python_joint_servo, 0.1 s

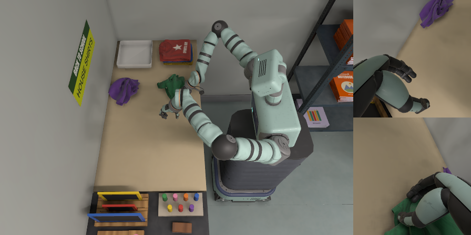R joints 102 81 -118 126 43 -45 89, 482 -254 821, 5 -11 -99, 93 37 0, 30, tips 12 18 104, 18 61 105, 4 61 105. L joints 134 46 -102 92 126 -74 77, 533 19 1063, -20 6 -98, -95 25 21, 44, tips 13 -11 104, 18 -67 105, 3 -68 106. Torso joints 187. Base. Camera 491 667 2129, 1 -52 -86, -100 0 -1
right.servo_j([1.775, 1.408, -2.055, 2.197, 0.744, -0.787, 1.557])
right.gripper.move(0.030)
right.move_thumb(0.012, 0.018, 0.104)
right.move_index(0.018, 0.061, 0.105)
right.move_middle(0.004, 0.061, 0.105)
left.servo_j([2.342, 0.809, -1.783, 1.612, 2.199, -1.298, 1.339])
left.gripper.move(0.044)
left.move_thumb(0.013, -0.011, 0.104)
left.move_index(0.018, -0.067, 0.105)
left.move_middle(0.003, -0.068, 0.106)
torso.move(0.187)
base.move(0.000, 0.000, 0.000)

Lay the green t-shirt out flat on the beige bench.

right.servo_j([1.805, 1.433, -2.086, 2.178, 0.753, -0.640, 1.383])
right.move_index(0.018, 0.060, 0.105)
left.move_thumb(0.013, -0.011, 0.105)
